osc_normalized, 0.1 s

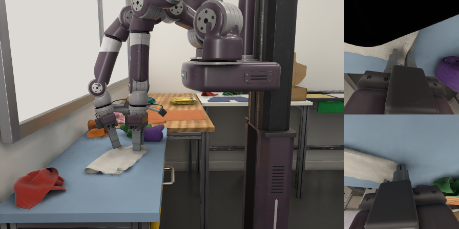R 400 -55 819, -25 -2 -97, 36 -93 -7, 2. L 314 -26 819, 4 3 -100, -17 -98 -3, 25. Base. Camera 183 993 1136, 0 -98 -19, -100 0 -1

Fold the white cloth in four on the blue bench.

[0.000, 0.000, 0.000, 0.000, 0.000, 0.000, 0.94, 0.004, -0.005, -0.011, 0.000, 0.008, 0.000, 0.47, 0.000, 0.000, 0.000]
